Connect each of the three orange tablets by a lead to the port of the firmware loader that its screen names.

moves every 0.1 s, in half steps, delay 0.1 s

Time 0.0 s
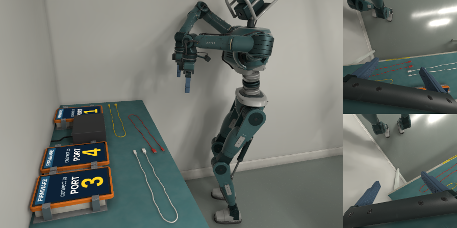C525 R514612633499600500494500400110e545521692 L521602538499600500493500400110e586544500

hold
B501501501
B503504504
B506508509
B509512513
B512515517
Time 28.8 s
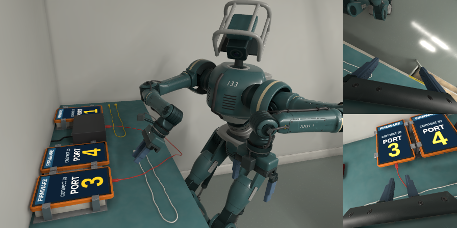C525 R472645450439577481470500596029e479606532 L566636406499600500557500418110e641579417

hold
R497504497
hold
hold
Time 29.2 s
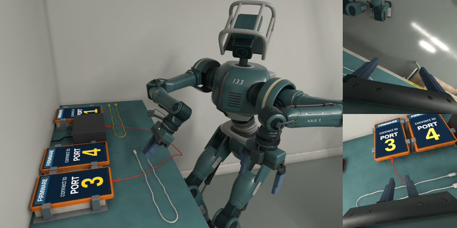C525 R477645455439576480470500595029e484606537 L572636412499600499558500419110e647579423

hold
hold
R499502502500502500500
R497502509500510500500e501492496
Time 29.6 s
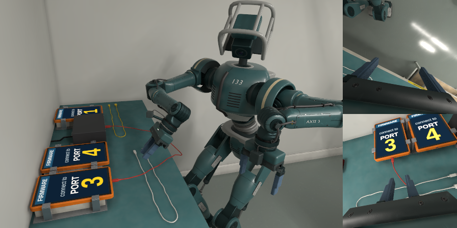C525 R477645455439576480470500595029e484606536 L572636412499600499558500419110e646579423

R492506521500522500500e503484492
R488510532500538500500e505484491
R484514543500550500500e506478489
R482516549501556498500e509470486
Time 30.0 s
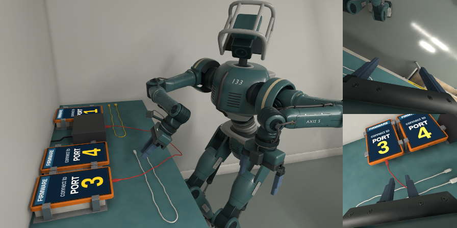C525 R475646459436576491486500599029e485604535 L572636412499600499558500419110e646579423

R482514549501556498500e510468484
R486514550500556500500e512464485 Le500498500
R486518550502556501497e511470487 Le500508500
R486512548501558498500e511472487
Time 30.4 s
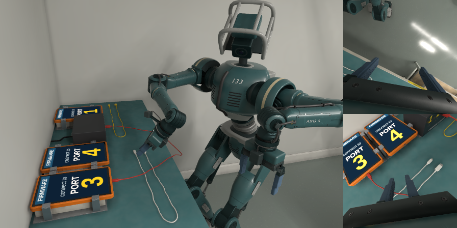C525 R472650470438577517527500596029e486597533 L572636412500600499558500419110e646578423

R488514549501558498500e512472492
R488516549500558500500e512474490
R489516547500556500500e507486492
R492512546500556500500e501498496
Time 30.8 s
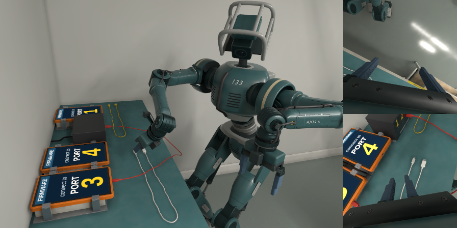C525 R469653481451577542565500576026e489591530 L572636412499600500558500419110e646580423

R492516546501556498500e497510503
R490522543501548498500
R489524541500538500500
R492524533500522500500
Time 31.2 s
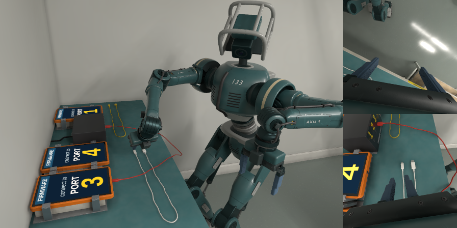C525 R467656490472577557590500544026e488592531 L572636412499600499558500419110e646579423

R494522523500510500500
R497518514
R497512509
R498508506
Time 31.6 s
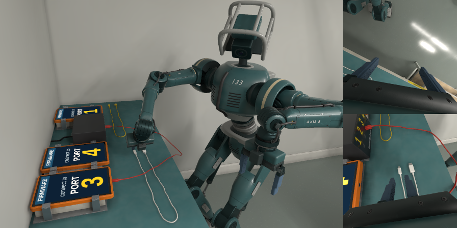C525 R466661496478577560594500534026e485595534 L572636412499600499558500419110e646579423

R499504504
hold
hold
hold
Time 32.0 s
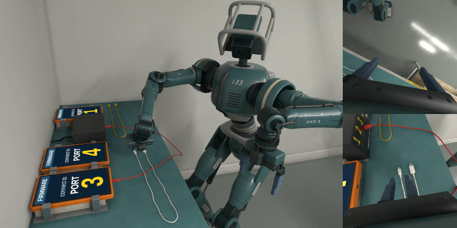C525 R465662497478577560594500534026e485596535 L572636412499600499558500419110e646579423

R491516518
R484532537500498500500
R482544542
R486546538
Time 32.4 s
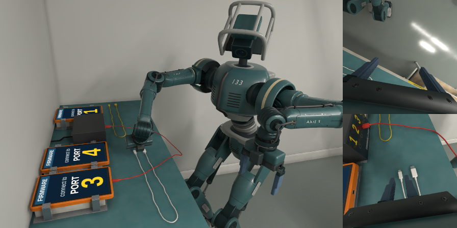C525 R463667502477577560594500535026e482596538 L572636412499600499558500419110e646579423

R494540523
R497528508
R500516500
R500514500501500498474
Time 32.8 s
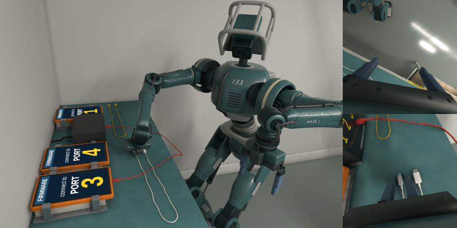C525 R462673506477577560594500535026e480599541 L572636412499600499558500419110e646579423

hold
hold
hold
hold
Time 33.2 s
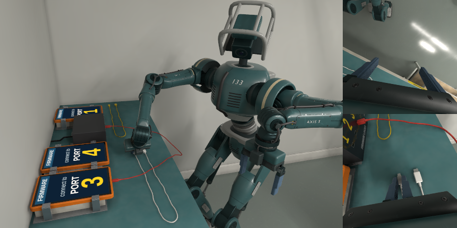C525 R461673505477576561594500535011e480600541 L572636412499600499558500419110e646579423

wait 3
R503490503
R501466503499498497500
R496440499498486499500
R494434493500470500500
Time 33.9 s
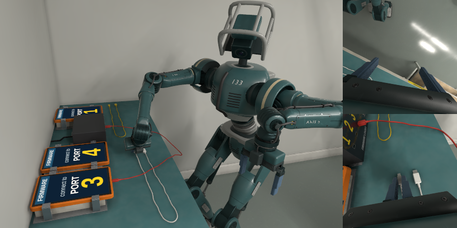C525 R461670506477577560593500536011e479598542 L572636412500600499558500419110e646579423

R491458490500456500500
R487486489500448500500
R488500487500444500500
R490500486500444500500
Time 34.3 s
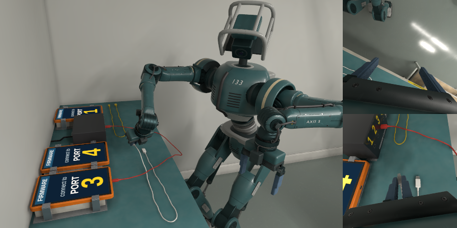C525 R459661504461577550578500562011e478589546 L572636412499600499558500419110e646579423

R491500484500444500500
R491502484500444500500e493472525
R491500484498444499500
R493500485498444499500
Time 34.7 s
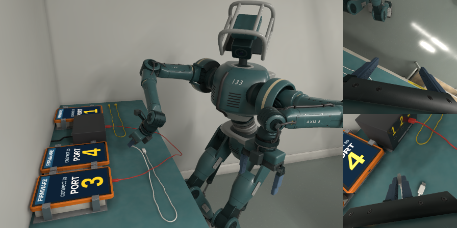C525 R457661500443577529546500589011e476584550 L572636412499600499558500419110e646579423

R494500483500444500500
R494500483500444500500
R494500483498444499500
R492504482498446499500
